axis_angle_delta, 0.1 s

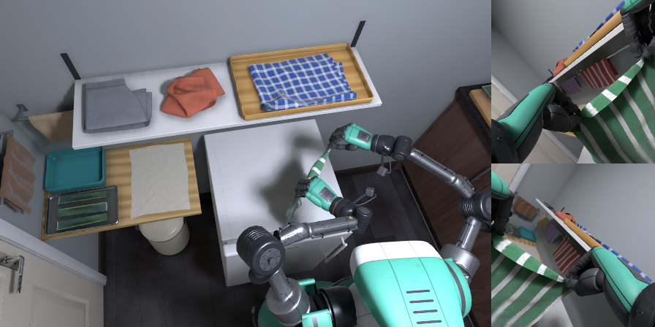R 557 -23 357, 34 44 -83, 50 66 56, 0, tips 15 37 125, 21 51 126, 4 48 126, -13 47 122, -28 49 110. L 426 112 335, 46 31 -83, -68 -48 -56, 0, tips 15 -35 126, 22 -49 125, 5 -49 125, -13 -47 121, -27 -49 109. Base. Camera 19 432 1360, 45 -13 -88, -19 -98 4

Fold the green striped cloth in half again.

right position: 0.8 0.8 -1.2; rotation: 0.71 -0.70 0.00 3.5; thumb: 0.1 1.3 -0.5; index: -0.1 -0.7 -0.3; middle: 0.0 -0.4 -0.2; ring: 0.0 -0.1 0.0; little: 0.0 0.1 0.0
left position: 0.7 0.7 -1.2; rotation: 0.71 -0.70 0.00 3.5; thumb: 0.1 -1.6 -0.5; index: -0.1 0.8 -0.3; middle: 0.0 0.3 -0.1; ring: 0.0 0.0 0.0; little: 0.0 -0.1 0.0
base: 0.0 0.0 0.0
